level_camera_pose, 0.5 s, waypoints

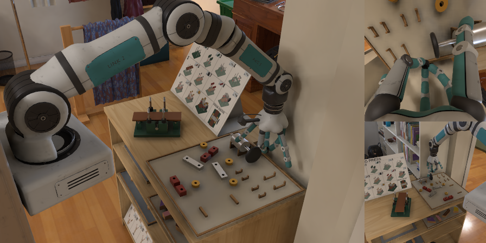R 279 754 978, 0 100 0, 68 0 73, 11, tips 0 -13 145, 97 -31 142, 9 12 145, -8 10 146, -98 -32 141. Base. Camera 842, 0 55 83, 100 1 0
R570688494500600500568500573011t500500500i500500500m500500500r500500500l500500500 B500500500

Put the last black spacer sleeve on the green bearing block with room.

R549679511500600500588500547000t500514491i503499497m493491494r509490493l507503503
